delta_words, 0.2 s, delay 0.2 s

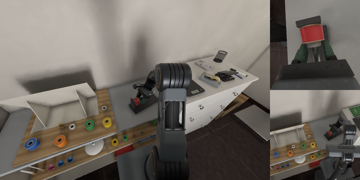R 39 585 485, -44 85 -29, -54 1 84, 48. Base. Camera 658, 0 71 71, 100 0 0

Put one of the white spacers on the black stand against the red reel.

R right 2 up 18 away 1 tipaway 0 B500500500
